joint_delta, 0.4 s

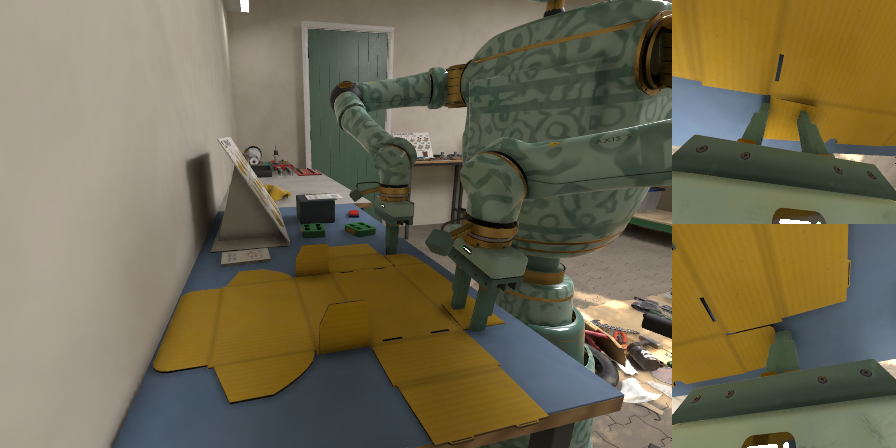R joints 94 27 -121 115 93 -74 126, 366 -113 12, 0 -1 -100, -20 -98 1, 0. L joints 74 46 -92 107 97 -84 75, 427 176 18, -2 -14 -99, -20 -97 14, 40. Torso joints 316. Base. Camera 793 490 278, -41 -87 -27, -90 43 -1

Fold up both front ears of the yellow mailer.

R503534521526477529479500 L496498499496497503496501 B500500500
